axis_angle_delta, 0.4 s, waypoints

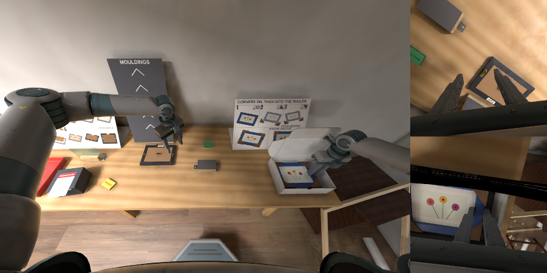R 486 -559 37, 0 0 -100, 1 -100 0, 21. L 602 161 113, 0 0 -100, -71 70 0, 70. Base. Head 0 48. Camera 135 -2 713, 67 0 -75, 0 -100 0

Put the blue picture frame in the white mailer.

right position: 0.0 0.1 -0.7; rotation: 0.16 -0.99 0.04 0.4; gripper: 3.6
left position: 0.0 0.0 0.0
base: 0.0 0.0 0.0
